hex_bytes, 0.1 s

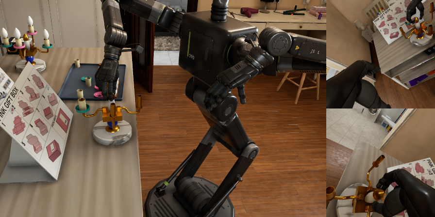R -171 603 1065, 0 100 1, -22 1 -98, 32, tips 15 23 124, 24 70 125, 6 70 126, -10 41 64, -21 39 59. L 214 469 816, -1 100 0, 97 1 23, 96, tips 15 12 123, 21 -106 124, 4 -106 125, -13 -107 122, -28 -104 102. Base. Camera 1652, 3 52 85, 100 -5 0

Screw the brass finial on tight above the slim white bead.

80180A7FD7F980466BAA180080080080080080080080080080080080E800800800800800800800800800000800800800800800800800800800800800800800800800800800800
